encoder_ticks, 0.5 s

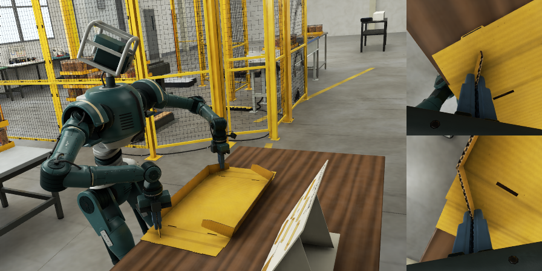R joints 59 66 -81 118 -110 79 102, 364 -280 34, -1 1 -100, 76 66 -1, 2. L joints 46 63 -64 114 -112 84 95, 381 286 32, -1 -1 -100, 74 -67 0, 2. Torso joints 427. Base. Camera 1063 -1251 730, -42 85 -30, 90 42 -9
2715,2796,1124,3386,799,2942,3206,2,2566,2762,1318,3342,770,3005,3131,2,427,0,0,2048

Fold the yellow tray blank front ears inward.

2769,2647,1093,3301,806,2976,2648,0,2656,2625,1246,3268,763,3038,2572,1,427,0,0,2048
